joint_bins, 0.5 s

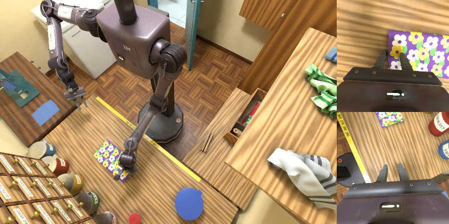R joints 88 86 -119 121 -30 -4 48, 417 -258 981, 37 41 -83, 89 -42 18, 29. L joints 14 -9 6 77 18 -72 -25, 577 212 855, 29 -5 -95, -5 -100 4, 41. Torso joints 861. Base. Camera 481 486 1879, -33 -25 -91, -54 84 -4

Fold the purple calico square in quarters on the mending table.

128 128 128 128 128 128 128 67 127 128 121 128 132 129 131 25 128 128 128 128
